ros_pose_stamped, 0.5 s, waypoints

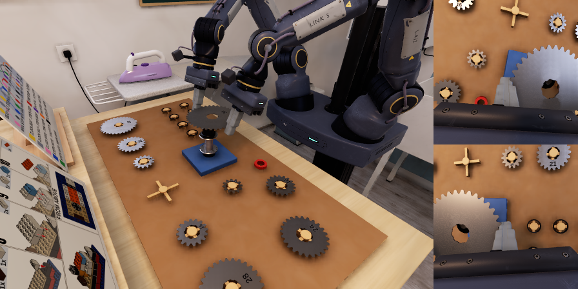R 551 -129 152, 31 12 -94, 7 -99 -11, 0. L 539 30 150, 32 -10 -94, 8 -99 13, 0. Base. Camera 881 472 482, -46 -69 -56, -83 56 0
right_pose: {position: {x: 0.5507, y: -0.1287, z: 0.1521}, orientation: {x: -0.986, y: -0.027, z: -0.157, w: 0.058}}
right_gripper: {position: 0.0000}
left_pose: {position: {x: 0.5388, y: 0.0299, z: 0.1499}, orientation: {x: 0.984, y: 0.048, z: 0.159, w: 0.059}}
left_gripper: {position: 0.0000}
base: {forward: 0.0000, left: 0.0000, turn_left: 0.000}

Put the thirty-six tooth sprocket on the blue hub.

right_pose: {position: {x: 0.5479, y: -0.1230, z: 0.1495}, orientation: {x: -0.975, y: -0.065, z: -0.200, w: 0.067}}
left_pose: {position: {x: 0.5258, y: 0.0244, z: 0.1483}, orientation: {x: 0.974, y: 0.075, z: 0.206, w: 0.064}}
left_gripper: {position: 0.0003}
base: {forward: 0.0002, left: 0.0000, turn_left: 0.000}
